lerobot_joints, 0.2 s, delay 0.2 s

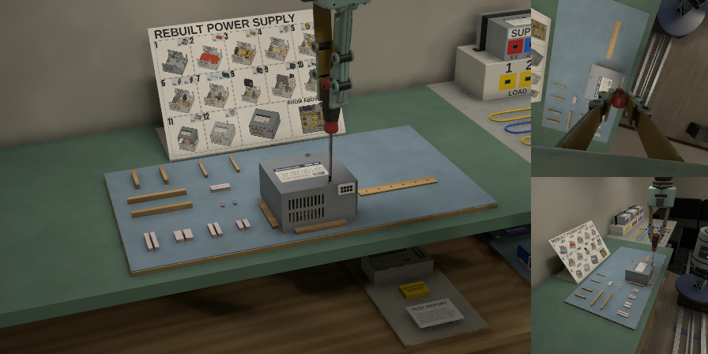R joints 6 37 78 -1 66 145, 895 -94 281, 0 -1 -100, -49 87 -1, 30. Torso joints 67. Base. Camera 914 1263 816, 7 -89 -46, -100 -6 -3
{"j1.pos": 5.9, "j2.pos": 36.5, "j3.pos": 77.6, "j4.pos": -0.7, "j5.pos": 66.0, "j6.pos": 144.9, "grip.pos": 17, "t1.pos": 66.5, "forward.pos": 0.0, "left.pos": 0.0, "turn_left.pos": 0.0}

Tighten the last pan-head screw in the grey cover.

{"j1.pos": 5.9, "j2.pos": 36.7, "j3.pos": 77.3, "j4.pos": -0.7, "j5.pos": 66.3, "j6.pos": 154.3, "grip.pos": 12, "t1.pos": 66.6, "forward.pos": 0.0, "left.pos": 0.0, "turn_left.pos": 0.0}
